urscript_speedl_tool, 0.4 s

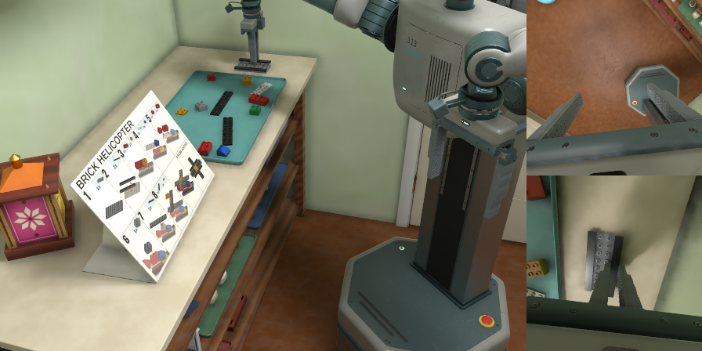R -77 924 2006, 1 100 0, 31 0 95, 15. L 332 651 809, 0 100 0, -51 0 86, 128. Base. Camera 1757, -3 60 80, 100 5 0

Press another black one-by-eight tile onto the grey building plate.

speedl(in_tool([0.000, -0.002, -0.001, 0.00, 0.00, 0.00]), a=5) # right
rq_move(255) # right
speedl(in_tool([0.000, 0.000, 0.000, 0.00, 0.00, 0.00]), a=5) # left
rq_move(0) # left
set_base([0.000, 0.000, 0.000])
